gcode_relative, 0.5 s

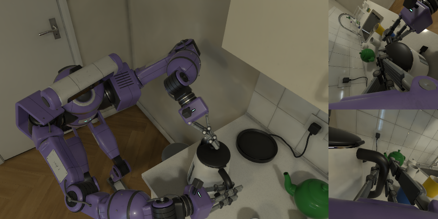R 798 247 141, 21 97 -15, 98 -21 6, 21. L 668 275 239, 83 10 -55, -26 -80 -54, 0. Camera 1000 -180 924, -58 41 -70, 57 82 1

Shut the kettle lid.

T1 G91 G1 X0.0 Y1.7 Z14.9 A1.4 B5.9 C-0.1 S0.3
T2 G91 G1 X-13.4 Y-0.1 Z41.6 A-0.1 B0.7 C0.0 S15.0
